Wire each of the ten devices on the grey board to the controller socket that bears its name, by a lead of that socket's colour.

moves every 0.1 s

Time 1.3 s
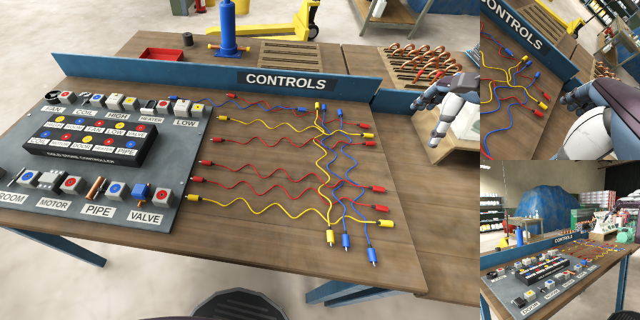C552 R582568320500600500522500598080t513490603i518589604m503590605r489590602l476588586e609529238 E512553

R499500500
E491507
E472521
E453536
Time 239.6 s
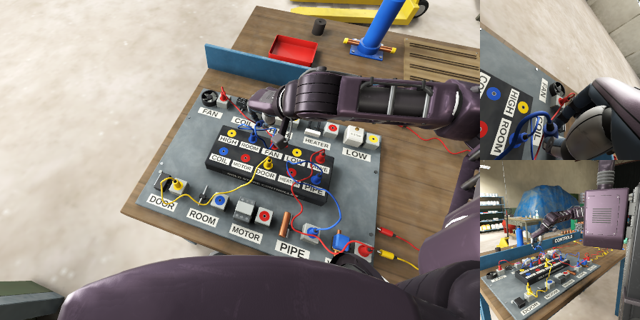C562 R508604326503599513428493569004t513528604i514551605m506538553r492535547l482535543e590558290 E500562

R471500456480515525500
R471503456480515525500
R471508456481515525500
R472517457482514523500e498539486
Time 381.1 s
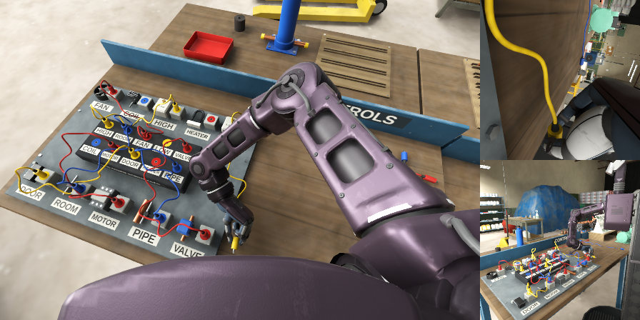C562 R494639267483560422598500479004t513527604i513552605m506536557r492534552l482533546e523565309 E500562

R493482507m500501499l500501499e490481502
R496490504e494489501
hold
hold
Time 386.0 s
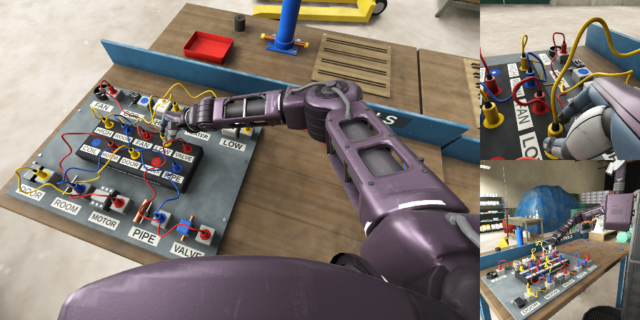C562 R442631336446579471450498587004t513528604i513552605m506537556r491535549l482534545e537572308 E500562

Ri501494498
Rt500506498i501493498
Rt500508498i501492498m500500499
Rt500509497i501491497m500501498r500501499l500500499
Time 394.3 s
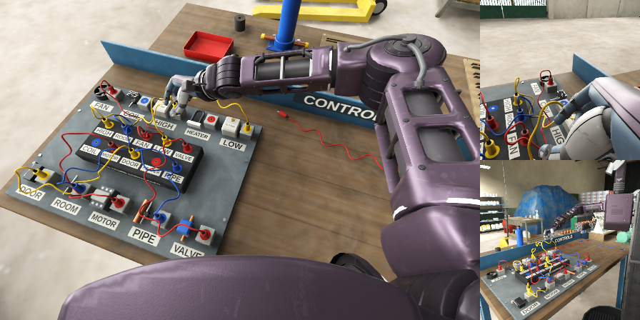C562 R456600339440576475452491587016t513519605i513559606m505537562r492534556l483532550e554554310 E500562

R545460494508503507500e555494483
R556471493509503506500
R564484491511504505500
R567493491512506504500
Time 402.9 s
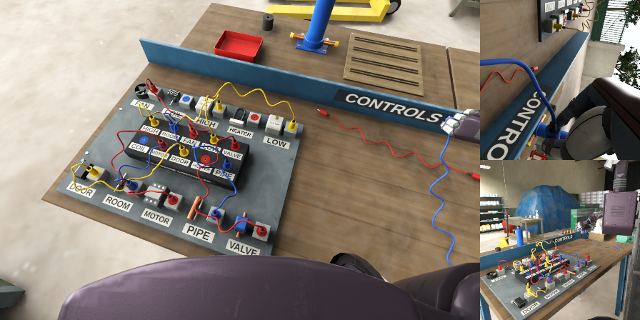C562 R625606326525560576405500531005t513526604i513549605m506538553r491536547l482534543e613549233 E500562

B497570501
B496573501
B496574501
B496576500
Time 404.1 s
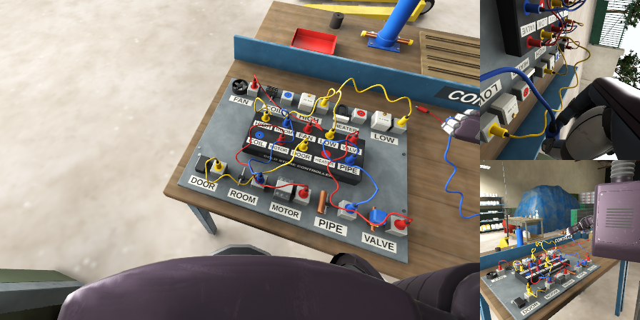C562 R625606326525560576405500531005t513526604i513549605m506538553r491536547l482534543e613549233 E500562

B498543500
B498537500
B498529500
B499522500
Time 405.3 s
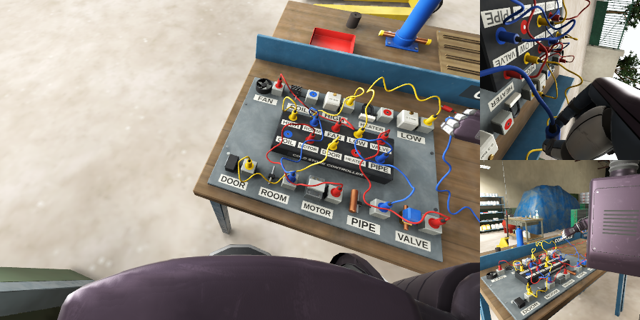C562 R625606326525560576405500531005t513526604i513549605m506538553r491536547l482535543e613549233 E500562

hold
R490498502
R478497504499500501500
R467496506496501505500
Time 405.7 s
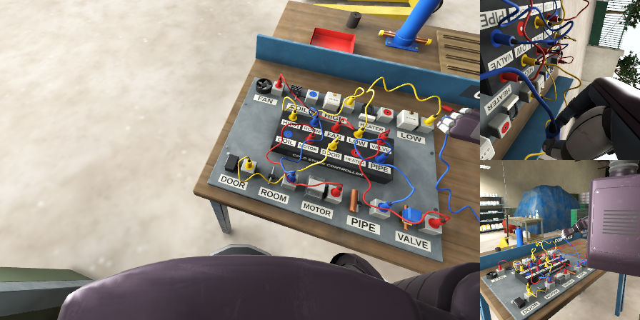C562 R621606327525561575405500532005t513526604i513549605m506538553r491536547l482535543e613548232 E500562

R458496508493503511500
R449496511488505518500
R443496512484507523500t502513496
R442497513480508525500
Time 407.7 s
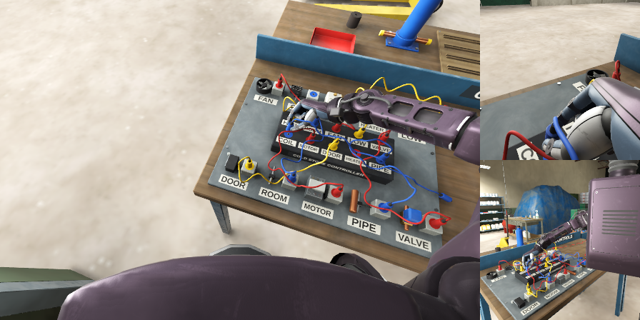C562 R535628344441578478464499593005t512526604i514549605m506538553r491536547l482535543e596565280 E500562

hold
hold
hold
R498499500500500492500
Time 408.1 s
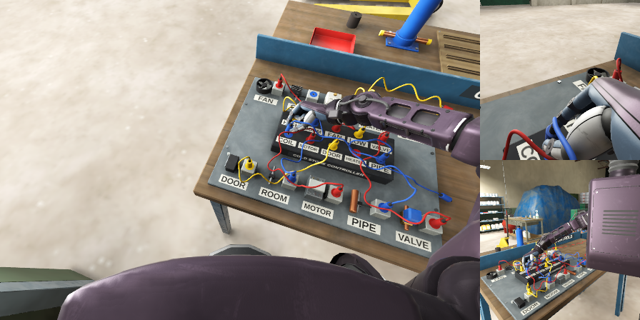C562 R534629344441578478464499593005t512526604i514549605m506538553r491536547l482535543e596565280 E500562

R498500500499500486500e494470517
R499499500499500489500
hold
R500501498
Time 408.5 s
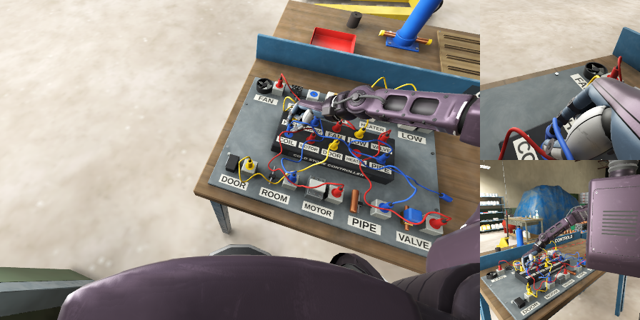C562 R535629344452585477464505593005t512526604i514549605m506538553r491536547l482535543e595557285 E500562

R500502499e499499501
R499502499e499498501
R498502500e499499501
R499503499501500500500e499501501
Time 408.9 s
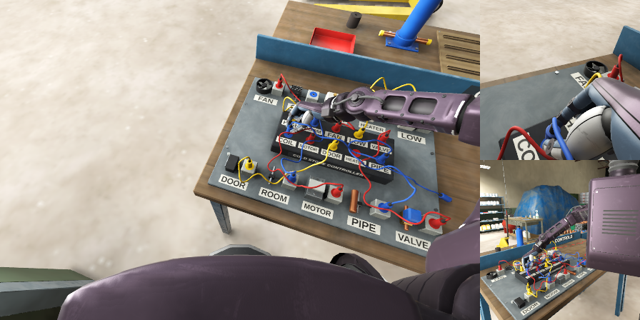C562 R535631344452585477464505593005t512526604i514549605m506538553r491536547l482535543e594557285 E500562

R500502499e500501500
R499502499e500501500
Re500501500
R499501499
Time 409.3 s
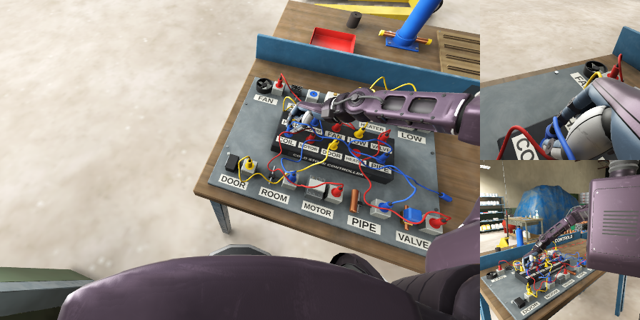C562 R535631344452585478464504593005t513526604i514549605m506538553r491536547l482535543e594556286 E500562

hold
Rt502515495i502485494
Rt502522491i503478490
R498501499499500499500t503523491
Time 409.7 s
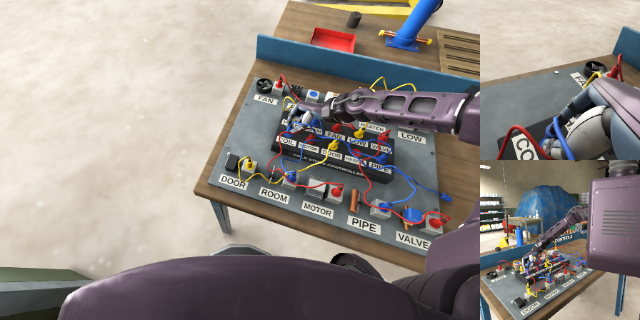C562 R535631344452585478464504593005t513526604i514549605m506538553r491536547l482535543e594556286 E500562

R498502499i504477489e497498504
R499503499500500500500e499500501
R499504499e500503499
R499505498501500500500e501505498
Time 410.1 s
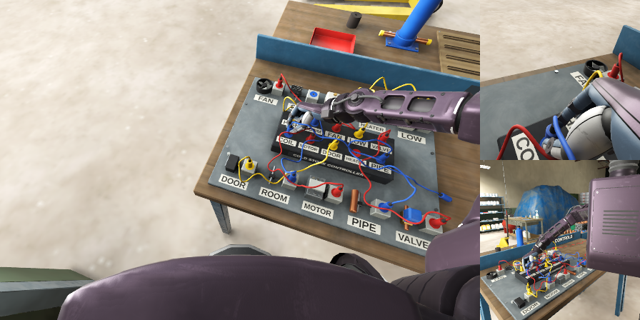C562 R535632344452585478464504593004t513526604i513548605m506538553r491536547l482535543e594556286 E500562

Re501504498
hold
R499503499500499500500
hold
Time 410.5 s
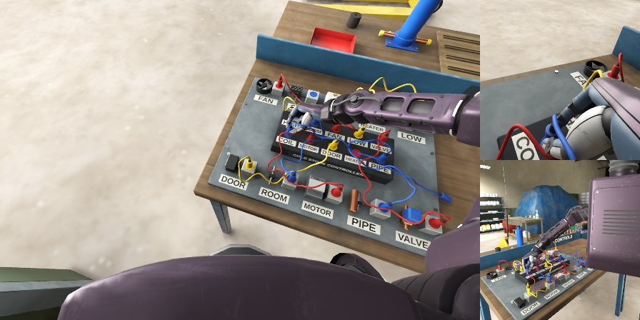C562 R535632344452585479464503593004t514526604i513548605m506538553r491536547l482535543e594557286 E500562

R499503499500500500500
hold
hold
R499500499i504479491
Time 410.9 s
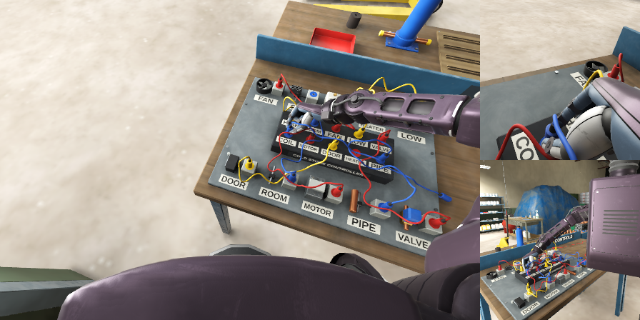C562 R535632344452585479464503593004t514526604i513548605m506538553r491536547l482535543e594557286 E500562

R499497499t501520493i504481492
R499495500t500518494i503483493
R499494500501500500500t501517495i503483494
R499494499t502516495i503484494
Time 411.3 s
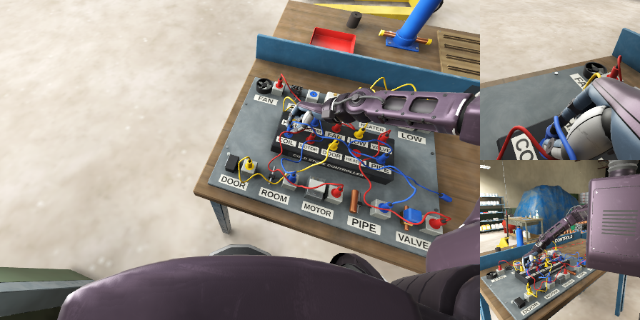C562 R535630344452585479464502593005t512526605i513549606m506538553r491536547l482535543e594556285 E500562

R499496499t502516495i503485494
hold
Ri502485494
Rt502515496
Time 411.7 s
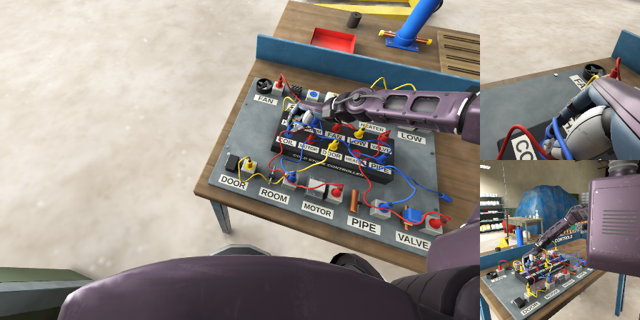C562 R535630344452585479464502593005t512526605i514549606m506538553r491536547l482535543e594556285 E500562

R498500499498500499500i501486495
R498501499497500498500
R498502499498500498500
R499502499
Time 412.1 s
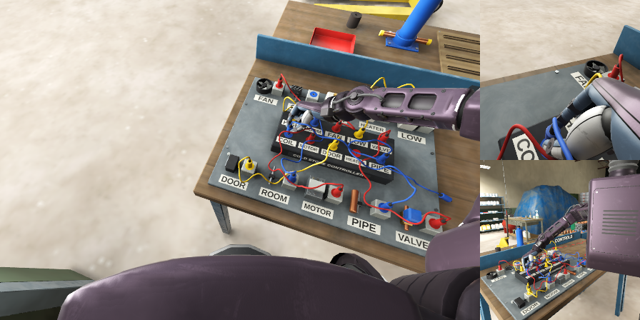C562 R535631344453585477464506593005t512526605i513549606m506538553r491536547l482535543e593554287 E500562

R499502499
R500503499
R499502499
hold
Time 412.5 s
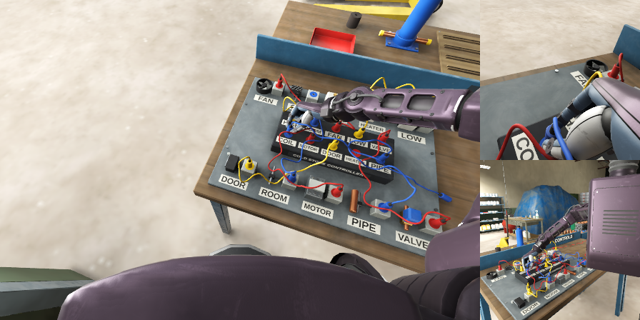C562 R535631344453585477464505593005t512526605i513549606m506538553r491536547l482535543e593555287 E500562

hold
Rt502521492i504480491
Rt503525490i505476489
R499503498501500500500
R499504498t503525490
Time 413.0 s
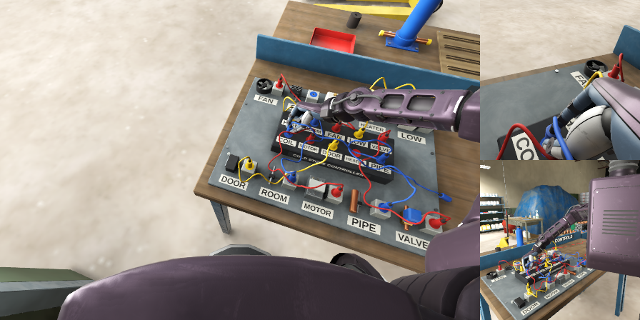C562 R535631344453585478464505593004t513526605i513548606m506538553r491536547l482535543e593555287 E500562

R499505498501500500500
R499505499501500500500
hold
hold
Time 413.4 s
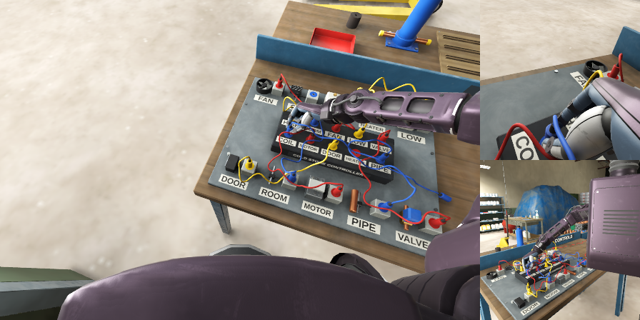C562 R535632344453586479464503593004t513526605i513548606m506538553r491536547l482535543e594556287 E500562

R499501499
R499499499t501518493i503483492m500500502r500500501l500500501
Rt500506498i501497498m500499506r500497503l501498504
R499499500500500501500t500497499i500507499r500499504l501497505
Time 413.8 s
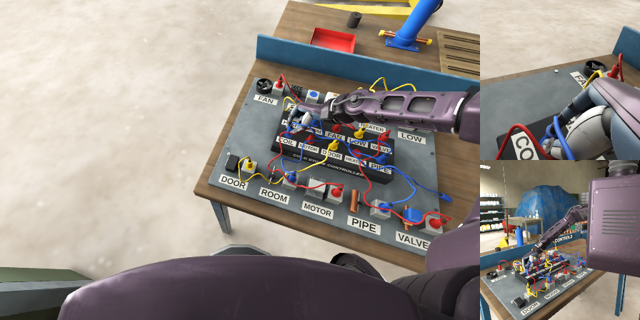C562 R535632344453586478464504593005t513526605i513550605m506537556r492534549l482534545e594556286 E500562

R501496500500501504500t500496500i500508500m500499507r500499504l501498505
R503493501499501507500t500496500i499508500
R505492501499500508500t500497500i499504500m500499503r500500502l500500502
R504493501499500508500t500498500r500500502
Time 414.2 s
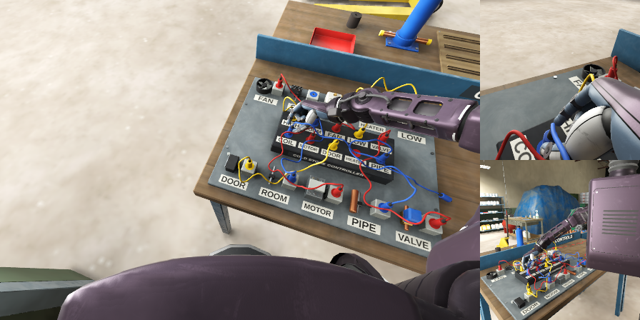C562 R536629344445580478464501593013t513522604i513557605m506536562r492534553l482533549e595559283 E500562

R502495500i500499500l500500501
Rr500500502l500500501
hold
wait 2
R499499497501500500500
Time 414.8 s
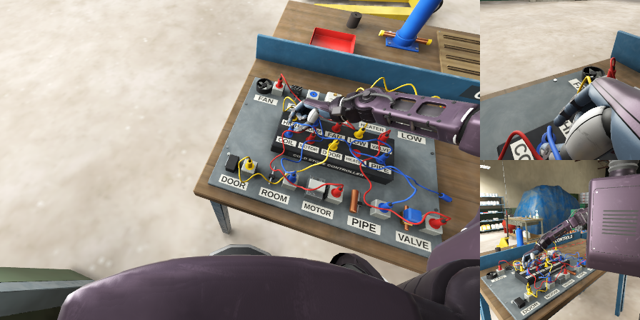C562 R537628345443579478464501593013t513521604i513557605m506536562r492534555l482533550e596561282 E500562

R498499495t499505500i500496500
R498499495t500505500
R498499497500499501500t500505500i500496500
R499499499t500505500i500495500
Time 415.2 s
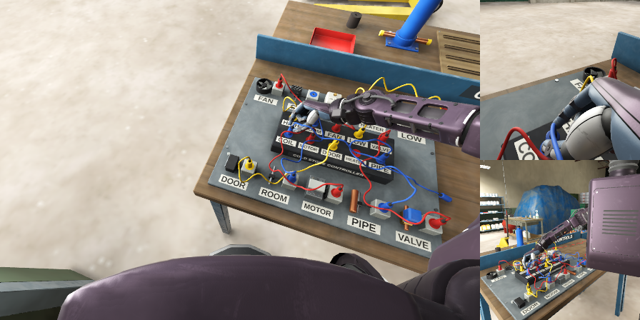C562 R536628343442579478464500593006t513526604i513553605m506536562r492534555l482533550e597561281 E500562

R499499500500500500500t500504500
Rt500504500i501495500
Rt500504500i501495500
R499500499t500505500i501495500
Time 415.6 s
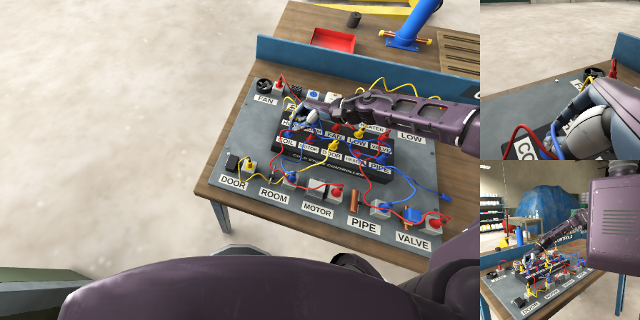C562 R537628343442579478464500593000t513529605i514548606m506536562r492534555l482533550e597561281 E500562

Rt500499500i501495500
Rt500505499i500495499
Rt500510497i501490497m500500499r500500499l500500499
Rt501515495i502488495m500500497r500500497l501500498
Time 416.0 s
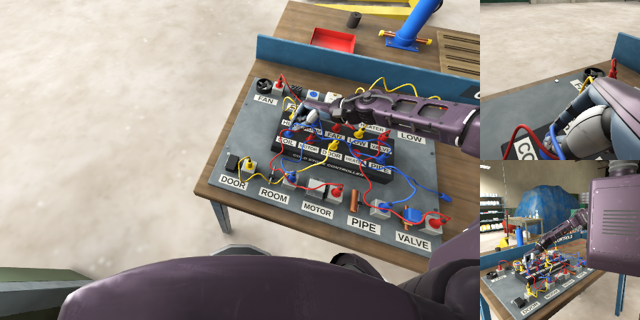C562 R537628343442579478464500593000t513530605i514546606m506536562r492534555l482533550e597561281 E500562

R498500499
R496501499m500500497l501500498
R493502500t501513496m500500497r500500498l501500498
R494502500r500500498
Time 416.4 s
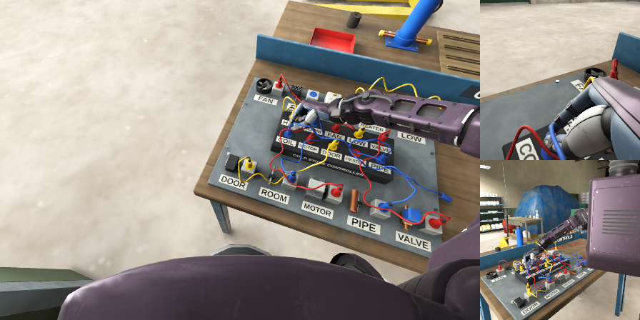C562 R535628344442579478464500593000t513531605i515546606m506536558r492534552l483533547e596561282 E500562

hold
Rm500500497r500500498l500500498
hold
hold
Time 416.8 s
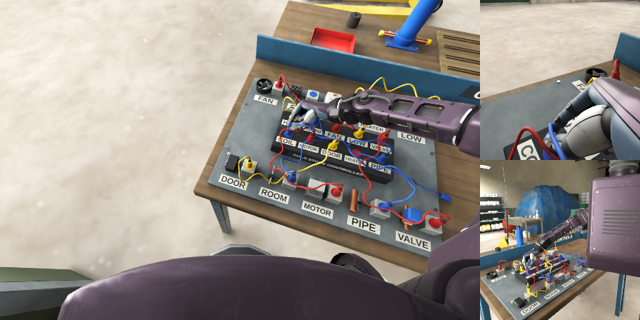C562 R535628344442579478464500593000t513531605i515546606m506536555r492534550l483533545e596561282 E500562

R499505500m500501498r500501498l500501498
R499508500
R500511499
R500512499
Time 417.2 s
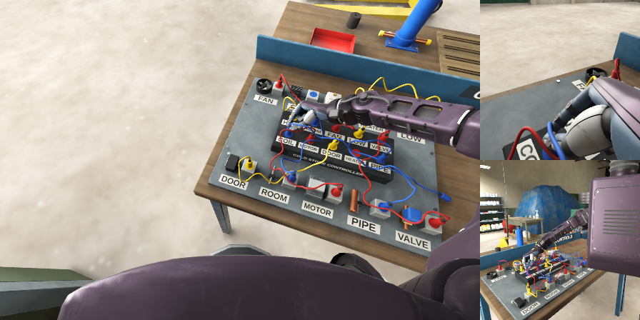C562 R535630344442579478464499593000t514531605i515546606m506537553r492535548l482534544e596562282 E500562

R500510500m500501500r500501499l500501499
hold
hold
R499503499500500500500l500501500
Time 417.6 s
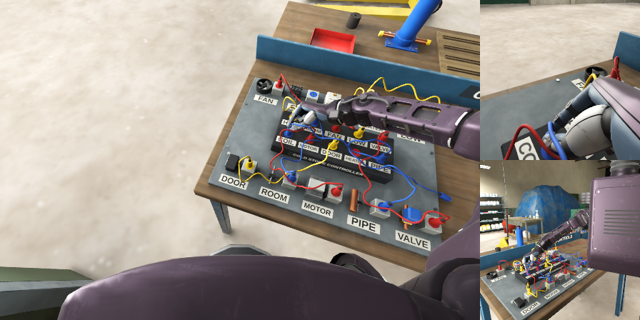C562 R536630345442578479464499593000t515531605i515545606m506538553r492535547l482535543e596563283 E500562

R500498499t499507497i500494497m500499502r500500501l500500501
R499497499t498496499i498505499m500498506r500499503l500499503
Rt498489500i498512500m500500506r500498507l501498506
Rt499488500i498513500m500500505r500499504l500499504
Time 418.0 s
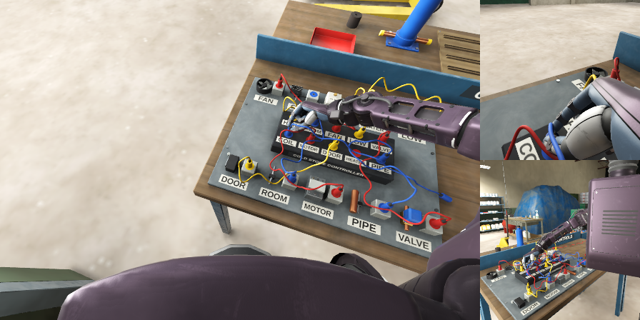C562 R536629343442578479464499593003t513528604i514550605m506537558r492534550l482534546e596562281 E500562

Rm499501503
Rt500496500i500504500r500500502l500500501
Rm500500502l501499502
R500498500
